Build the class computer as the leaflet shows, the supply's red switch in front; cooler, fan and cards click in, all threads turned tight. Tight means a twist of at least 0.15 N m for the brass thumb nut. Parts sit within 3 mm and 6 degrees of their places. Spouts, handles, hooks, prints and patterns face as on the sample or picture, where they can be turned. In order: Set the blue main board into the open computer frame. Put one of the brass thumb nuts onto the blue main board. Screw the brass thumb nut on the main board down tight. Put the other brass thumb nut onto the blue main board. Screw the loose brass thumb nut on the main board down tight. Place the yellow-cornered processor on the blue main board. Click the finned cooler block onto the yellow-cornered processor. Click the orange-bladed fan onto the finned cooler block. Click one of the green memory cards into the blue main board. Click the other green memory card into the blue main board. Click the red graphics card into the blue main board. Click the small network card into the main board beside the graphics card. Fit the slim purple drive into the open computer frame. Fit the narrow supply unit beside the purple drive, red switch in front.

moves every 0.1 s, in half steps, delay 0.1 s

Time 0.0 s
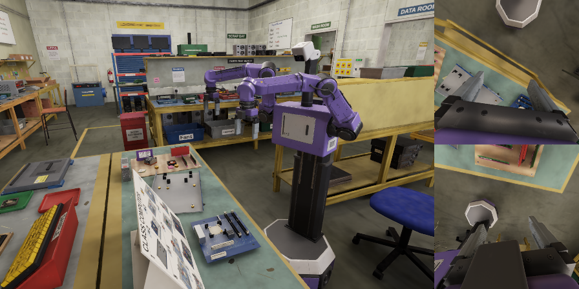C519 R492581621500600500433500574094e571517596 L535585516500600500567500426094e618528519

hold
R500496500 L500494500
R500484500e500484500 L500484500e500484500
R500466500e500466500 L500468500e500466500
R500450500e500452500 L500450500e500452500
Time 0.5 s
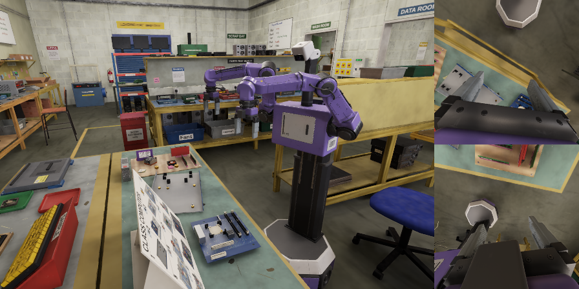C519 R492579621500600500433500574094e572517596 L534583515500600500567500426094e618528519

R501438501e503448503 L503438500e500448500
R501440501e503448503 L503438500e501450501
R500446500e501450501 L500446500e500450500
R501450499e500450500 L500450500e500450500
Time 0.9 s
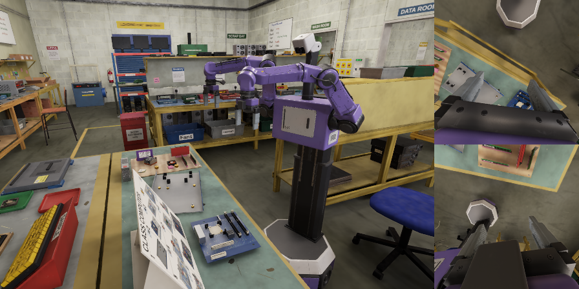C519 R492568621500600500433500574094e572508596 L535572516500600500567500426094e619519519

R501452499e500450500 L500452500e500450500
R500452500e500450500 L500452500e500450500
R500452500e500450500 L500452500e500450500
R500458500e497452497 L500458500e499450499
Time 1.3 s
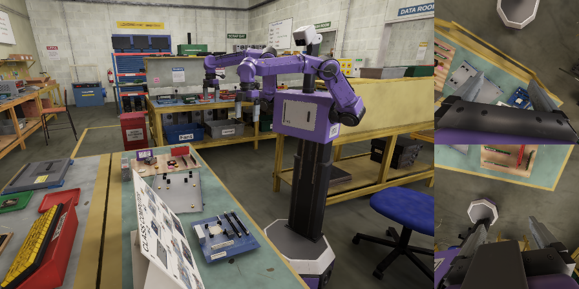C519 R492559621500600500433500574094e572498596 L535563515500600500567500426094e619510519

R500472500e499460496 L500472500e499458499
hold
R500496500
hold
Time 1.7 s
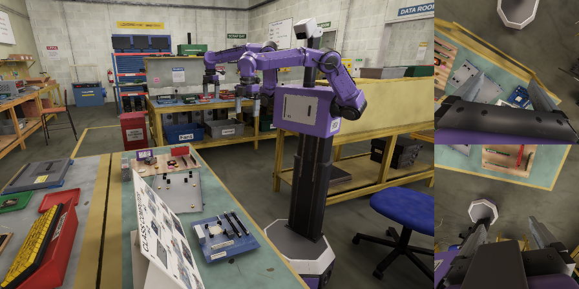C519 R492555621500600500433500574094e571491596 L535559516500600500567500426094e618502519

hold
hold
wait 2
Re506490522
Re508484539
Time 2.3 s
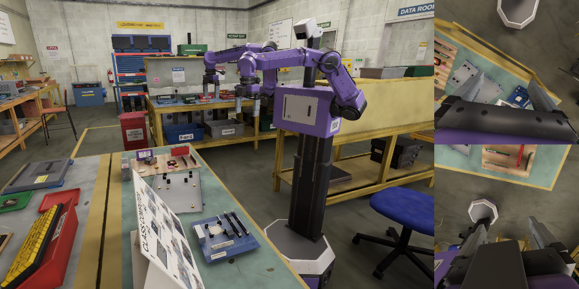C519 R492555621500600500433500574094e571491596 L535559516500600500567500426094e618502519

hold
hold
hold
hold
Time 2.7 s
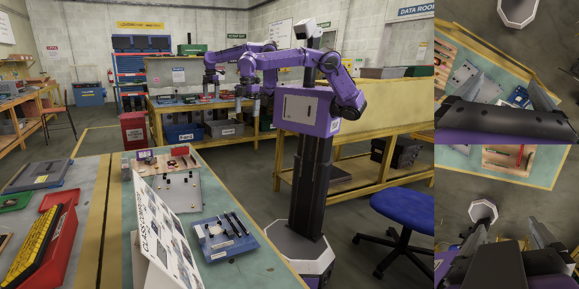C519 R492555621500600500433500574094e573489601 L535559516500600500567500426094e618502519

hold
B500500497
B500500493
B500500493
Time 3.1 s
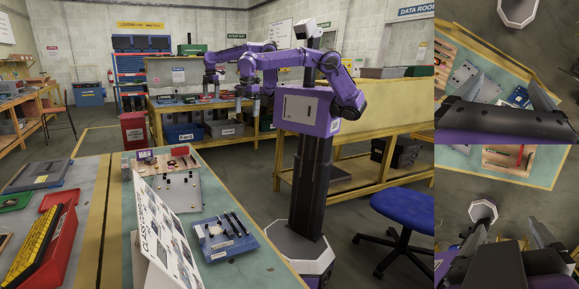C519 R492555621500600500433500574094e573489601 L534559516500600500567500426094e618502519

B504500497
B514500500
B527500501
B538500501
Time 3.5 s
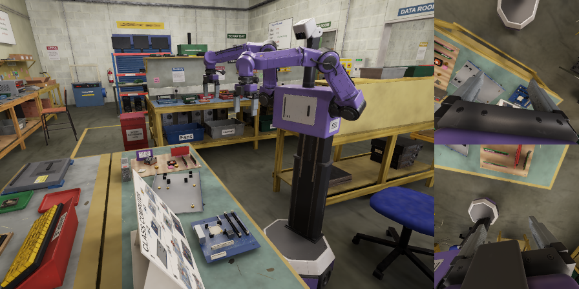C519 R491554622500600500434500575094e571489600 L532558516500600500566500425094e616502518

B548500501
B556500500
B562500500
B564500500
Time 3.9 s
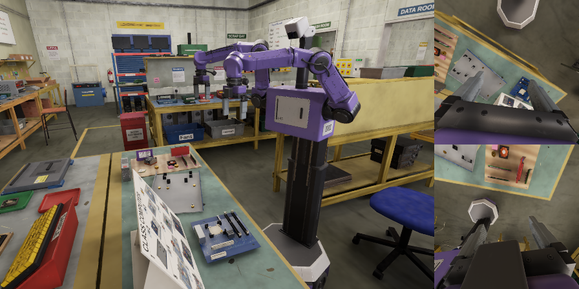C519 R475555608500600500434500575094e556489587 L517559502500600500566500425094e601502504

B563500500
B560500500
B555500501
B547500501
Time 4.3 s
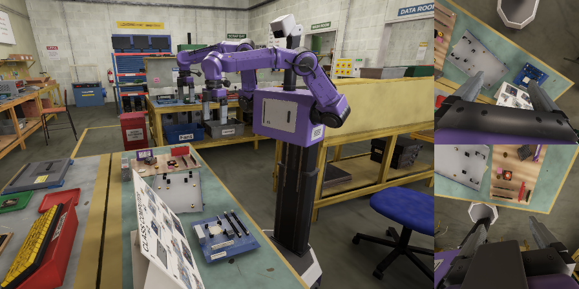C519 R455555590500600500434500575094e536489569 L496559484500600500566500425094e580502486

B537500500
B526500500
B513500500
B503500496
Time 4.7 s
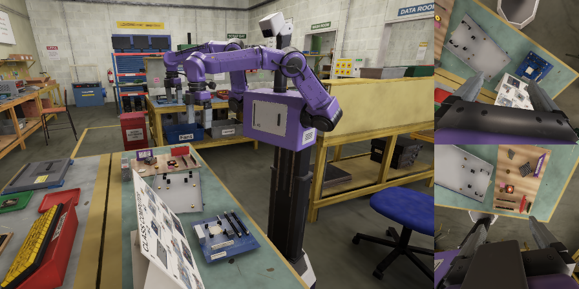C519 R441555578500600500434500575094e523489558 L483559472500600500566500425094e568502475

B499500486
B500500472
L498498504 B500500459
L493502501 B500500447
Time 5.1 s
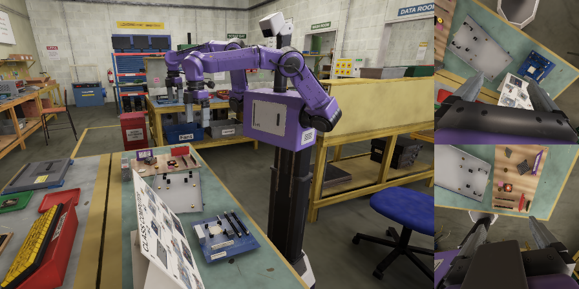C519 R444554584500600500437500577094e523489559 L481558476500600500563500423094e564502475

R497502503 L494502503 B500500438
B500500431
B500500427
B500500425
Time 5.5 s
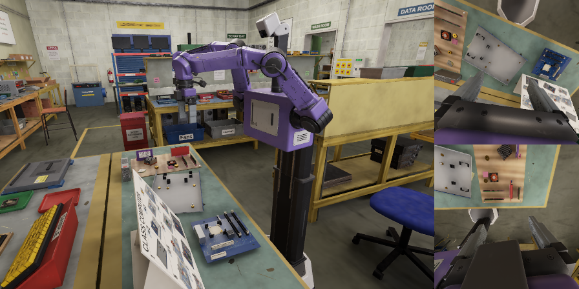C519 R452555609500600500451500587094e526489571 L469559496500600500548500413094e552502480

B500500426
L499500499 B500500430
B500500436
B500500444
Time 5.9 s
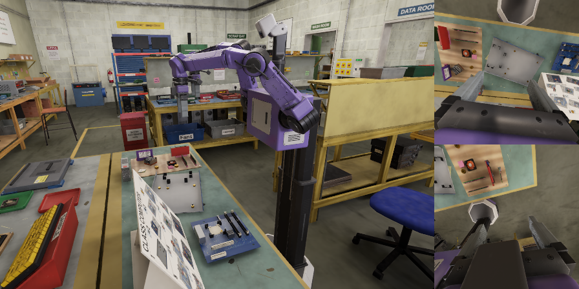C519 R469555637500600500472500596094e533489583 L461559523500600500528500404094e538502490

B500500455
B500500467
R499500496 L500500494 B500500480
hold
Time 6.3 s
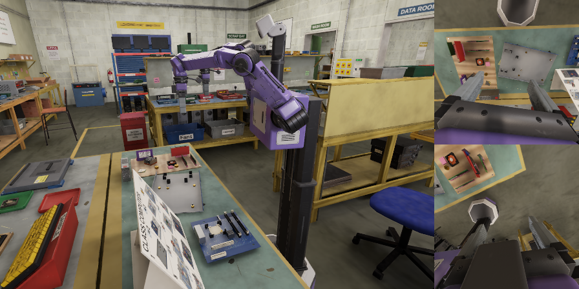C519 R483555653500600500486500599094e538489590 L459559542500600500514500401094e530503497

R496500496
hold
hold
hold
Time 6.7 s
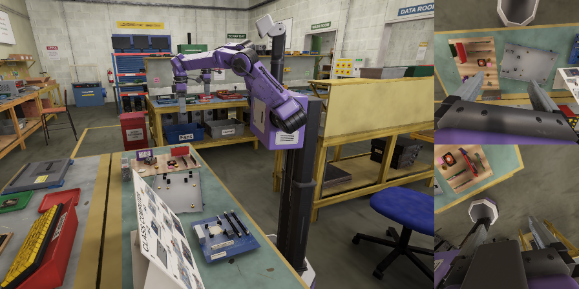C519 R484555653500600500487500599094e539489591 L459559543500600500513500401094e529502497

L501490499500502500460
L502484490500504500460
L507494469500508500460
L511514447500514500472
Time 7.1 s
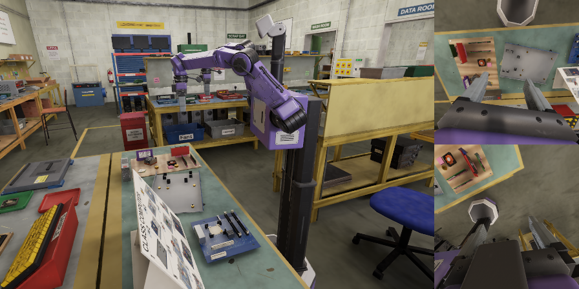C519 R484555654500600500487500599094e539489591 L459557542500600500512500401060e530502497

L516540416500524500500
L521556392500532500500
L525568375500538500500
L528574370500540500500e521494389
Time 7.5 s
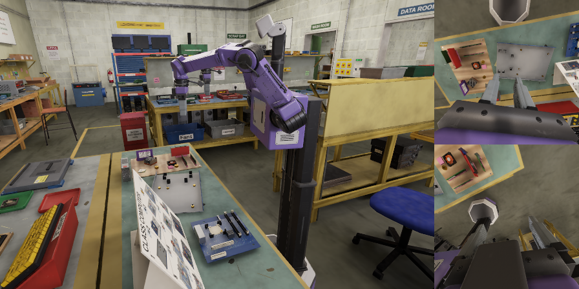C519 R484555654500600500487500599094e539489591 L461563529500600500499500400032e533498486

L528576367500540500500e519506386
L528576367499540499500e518514389
L528574367499540499500e520522393
L528576367499540499500e522530396
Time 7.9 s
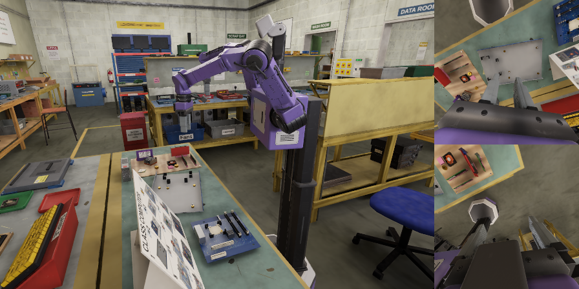C519 R484555653500600500487500599094e539489591 L466577505499600501474500404032e537498466

L528576367500540500500e526538398
L527576368500540500500e529544401
L527576368499540499500e530550405
L527576368497540500500e534556410
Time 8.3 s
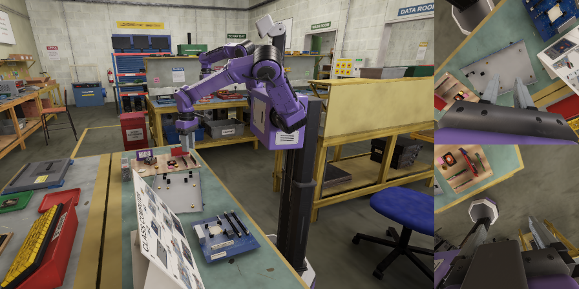C519 R484555653500600500487500599094e539489591 L471590481500600501450501413032e542504447

L528576367497540500500e538562414
L528574367499540501500e542568419
L528574367499540499500e543572426
L527576365497540500500
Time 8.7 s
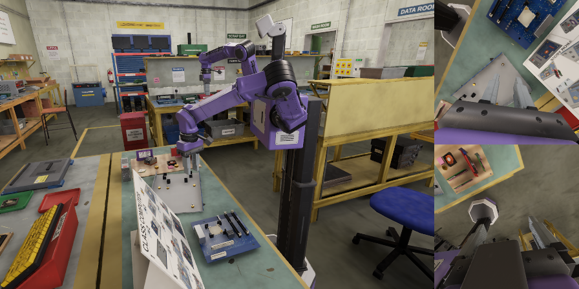C519 R484555653500600500487500599094e539489591 L476604457500600501430500429032e549516430

L527576365497538500500
L525574367499538501500
L525568375500536500500e539572460
L523564388497532500500e531564469
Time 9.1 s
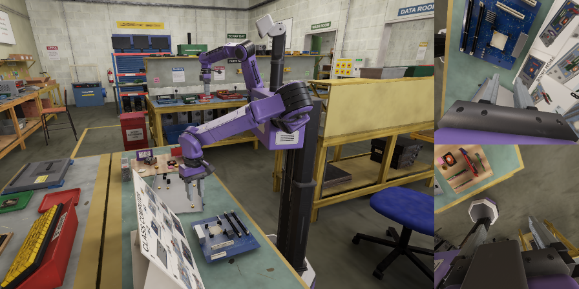C519 R484555653500600500487500599094e539489591 L481618433500600501414500449032e557529419

L516560416497524500500
L508556447497514500500
L503548473
L499540490499502501500
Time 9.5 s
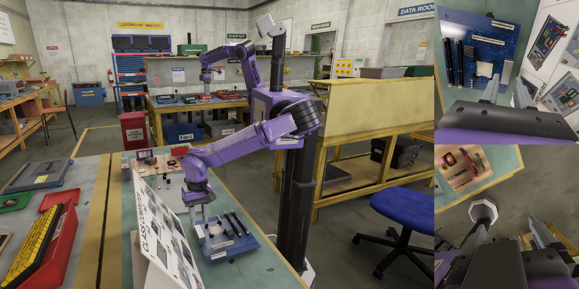C519 R484554653500600500487500599094e539489591 L485630417500600501407500464032e561539415

L499524499
hold
L500502500
hold
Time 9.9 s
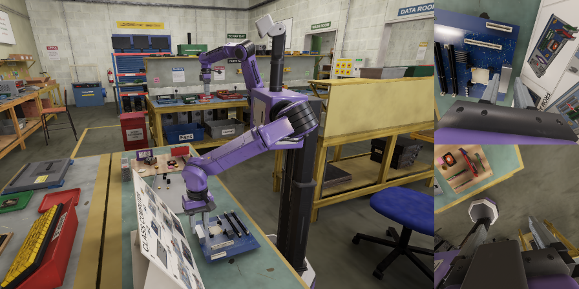C519 R484555653500600500487500599094e538489591 L485635416500600500406500465032e559540415

hold
L503506500
L504516502
L506534500
L504544502
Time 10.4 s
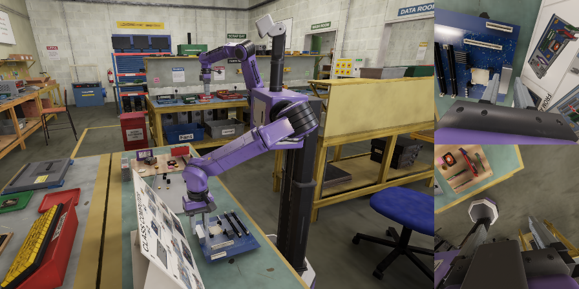C519 R484555653500600500487500599094e538489591 L485637416500600500406500465032e559541415

L503542500
L500530500
L500516500
L500506500500500500468
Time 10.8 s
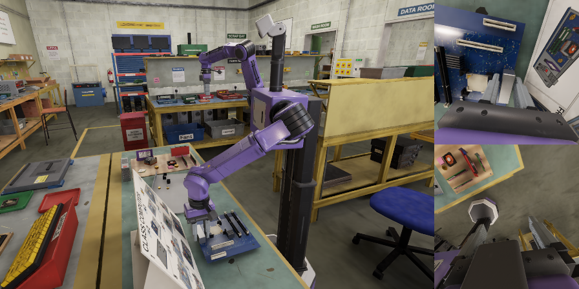C519 R484555653500600500487500599094e538489591 L486644416500600500406500465032e556542416

hold
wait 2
L499498501
L499486501
L500472503e516498497
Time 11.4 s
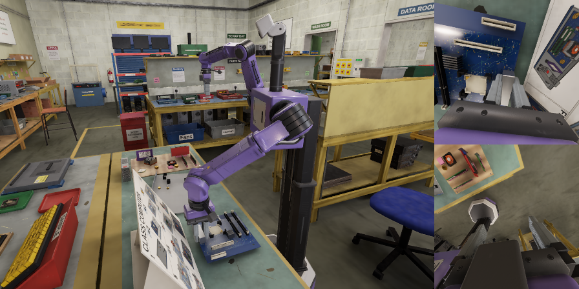C519 R484555653500600500487500599094e538489591 L486645416500600500406500465022e555542416

L502450509e523492496
L504436523e529488496
L506444554500504497500e518480500
L510464585500506497500
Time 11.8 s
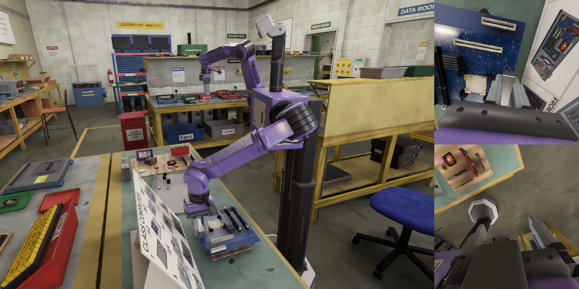C519 R484555653500600500487500599094e539489591 L486637417499600500406499465022e559541415

L510480618499510499500
L510488636500512500500
L498490647501512499500e445458531
L484492646501512499500e421462544
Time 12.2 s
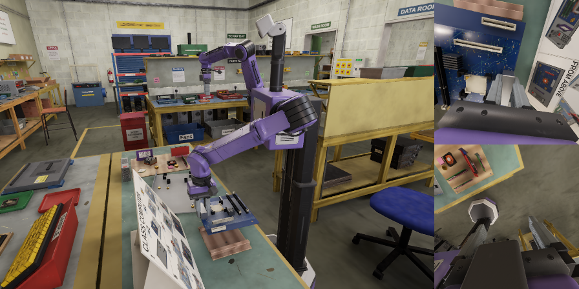C519 R484555653500600500487500599094e538489591 L487633436499600499405499469022e557535417

L455492638501512499500e398468560
L426494624501514499500e387478572
L397494604501512499500e385496579
L377494587503512500500
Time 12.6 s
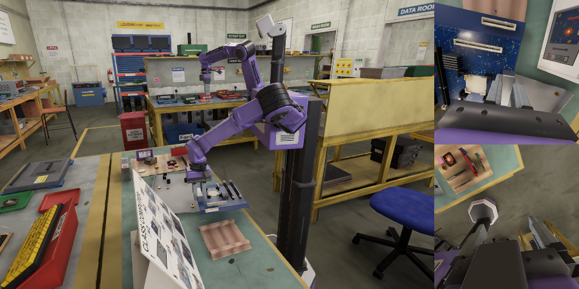C519 R484555653500600500487500599094e539489591 L480631460500600499403500476022e541529427

L365494574503510500500
L362494565503510500500
L362494559501508501500
L367494555501508501500
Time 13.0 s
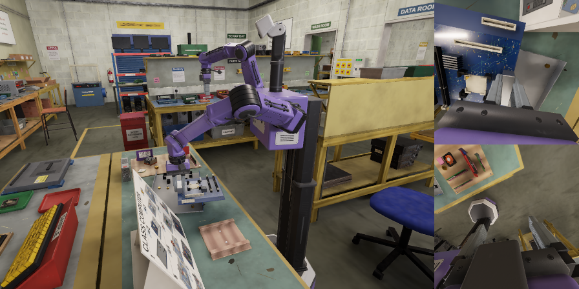C519 R484555653500600500487500599094e539489591 L457631474501600499401501483022e521533442

L386496549501508501500
L410504538501506501500
L444524524e471556548
L471544513
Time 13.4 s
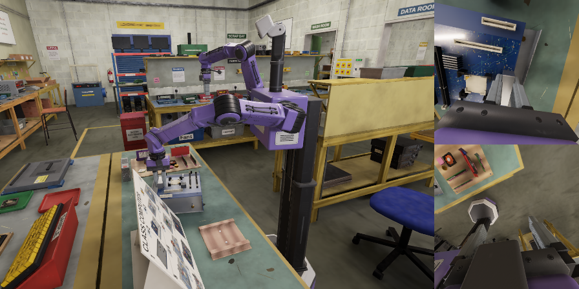C519 R483555654500600500487500599094e539489591 L436630483501600500401501488022e509543458

L490550504
L496542498
hold
L501508499
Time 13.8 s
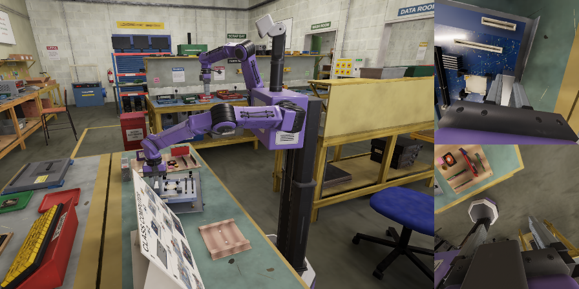C519 R484555653500600500487500599094e539489591 L432638485500600500401500488022e507550463

L501500499
hold
hold
L502504496499502499500
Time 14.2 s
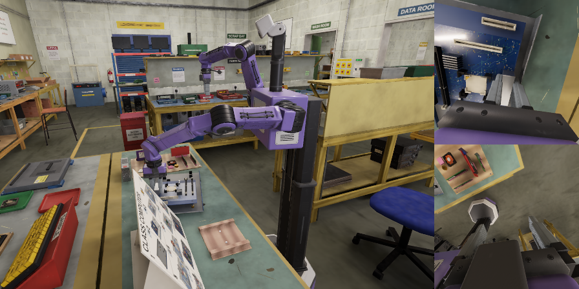C519 R484555653500600500487500599094e539489591 L432640485500600500401500488022e506551463

L503510494
L503516494
L501520499
L503520500
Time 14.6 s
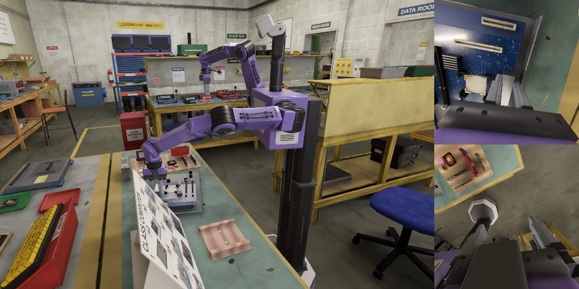C519 R484555653500600500487500599094e539489591 L433642484500600499401500489022e506552463

L500520500500500500500
L500510500
hold
L503502500
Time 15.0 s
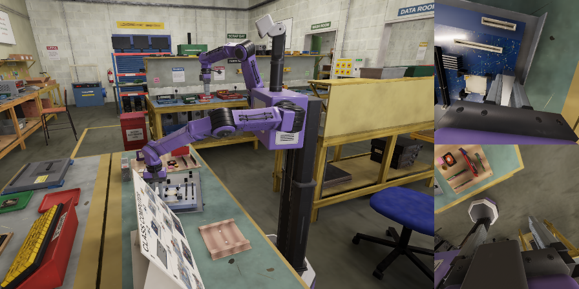C519 R484555653500600500487500599094e539489591 L432645484500600500401500489022e506554464

hold
hold
L501502499499500499511
hold
hold
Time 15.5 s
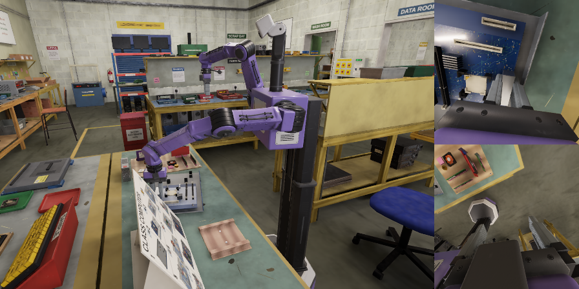C519 R484555653500600500487500599094e538489591 L433645484500600500401500489022e506554463

hold
L501492501
L501478501
L501454499
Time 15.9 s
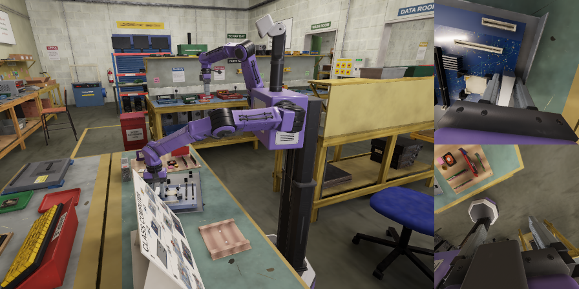C519 R484555653500600500487500599094e538489591 L433645484501600500401500489033e506554464

L504426496501500501500
L525414483501498501500
L556422466500496500500e543424429
L589438444500494500500
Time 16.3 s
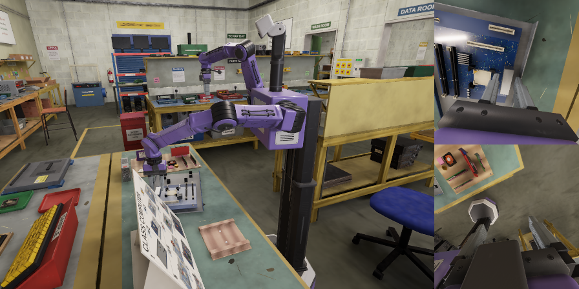C519 R483555653500600500487500599094e538489591 L434634483500600500401500488033e508546460

L614448429501494499500
L629452419501492499500
L636454418500492497500e614444397
L637454419500492497500e627460402
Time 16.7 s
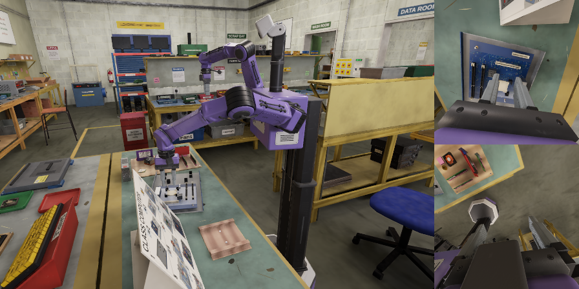C519 R484555653500600500487500599094e539489591 L452623471499600500401499484033e522531442

L637454419500492497500e637480406
L636454418500492497500e650500413
L636454418500490497500e661528419
L620462430e648552434
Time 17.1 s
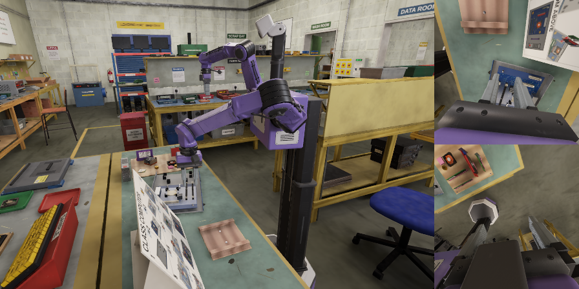C519 R484555653500600500487500599094e538489591 L477614457499600500402499479033e548526424

L593472448500494497500e616568452
L568480462499496496500e588586463
L554484470e570628470
L548486473499498496500e552674483
